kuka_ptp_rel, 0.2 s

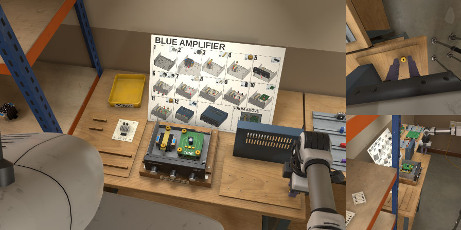R joints 95 94 -100 97 -87 80 -89, 602 -388 34, 1 0 -100, -100 0 -1, 23. Torso joints 672. Base. Camera 75 -190 961, 61 17 -77, 21 -98 -4

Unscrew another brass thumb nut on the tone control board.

PTP_REL {A1 0.18, A2 1.94, A3 1.93, A4 0.51, A5 2.12, A6 1.71, A7 1.15}
